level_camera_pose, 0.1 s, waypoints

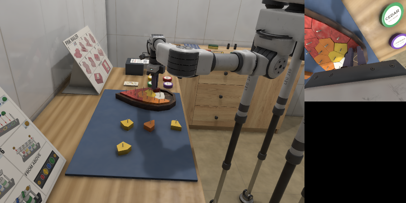R 35 470 1051, 0 100 1, 40 -1 92, 13. Base. Camera 531, 2 47 88, 100 -5 0
R509618513500600501540499592013 B500500500

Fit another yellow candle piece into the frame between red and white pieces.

R509613512500600500538499592013
